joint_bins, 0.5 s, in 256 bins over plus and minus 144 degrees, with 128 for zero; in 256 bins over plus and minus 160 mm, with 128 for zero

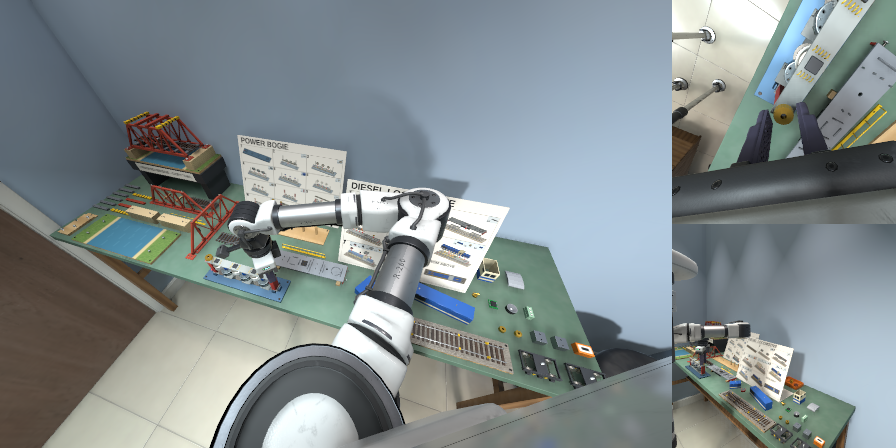R joints 49 92 -98 125 -93 84 -27, 621 88 99, -1 -1 -100, 97 23 -1, 29. Torso joints 683. Base. Camera 247 -19 674, 66 -16 -73, -23 -97 0

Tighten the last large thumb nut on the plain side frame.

128 129 127 128 128 127 71 67 130 128 128 128
